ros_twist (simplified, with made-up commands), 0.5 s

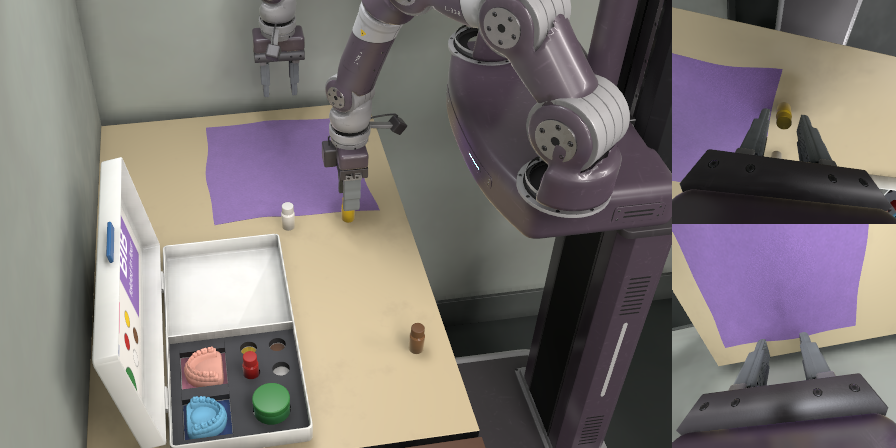R 397 -400 111, 1 0 -100, 100 -2 1, 44. L 308 -120 57, 0 1 -100, 0 100 1, 40. Base. Camera 530 1082 1088, -12 -73 -67, -99 16 0

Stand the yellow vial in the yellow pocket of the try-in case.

right_twist: {linear: {x: 0.000, y: 0.000, z: 0.000}, angular: {x: 0.00, y: 0.00, z: 0.00}}
right_gripper: {position: 0.044}
left_twist: {linear: {x: -0.001, y: -0.002, z: -0.014}, angular: {x: 0.00, y: 0.00, z: 0.00}}
left_gripper: {position: 0.040}
cmd_vel: {linear: {x: 0.000, y: 0.000}, angular: {z: 0.000}}
